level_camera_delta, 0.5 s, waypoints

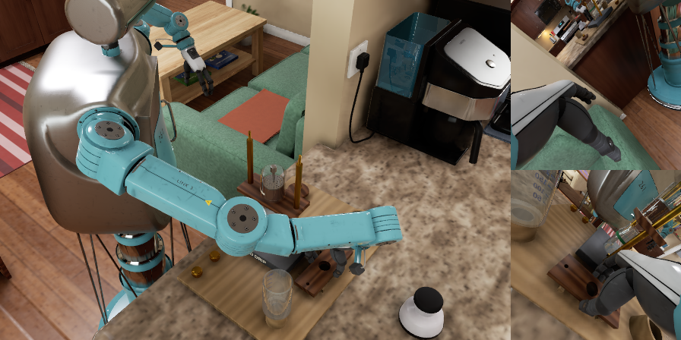R 152 899 688, 0 100 0, -77 0 64, 50, tips 15 14 124, 21 79 125, 4 79 125. L -216 904 1484, 0 100 0, -71 0 70, 96, tips 15 12 123, 21 -106 124, 4 -106 125. Base. Camera 938, -1 66 75, 100 1 0

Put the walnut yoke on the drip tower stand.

R507441473500500500485t502528494i500482497m500489498 L500500500 B500500500
